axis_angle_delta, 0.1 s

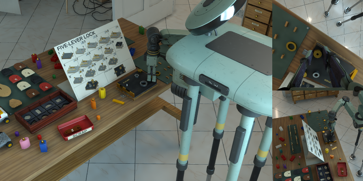R 518 -88 865, 0 0 -100, -54 84 0, 31. Base. Camera -488 1015 1960, 56 -54 -63, -70 -71 0

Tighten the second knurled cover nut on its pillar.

position: 0.0 0.0 0.0; rotation: -0.15 0.06 0.99 1.0
base: 0.0 0.0 0.0
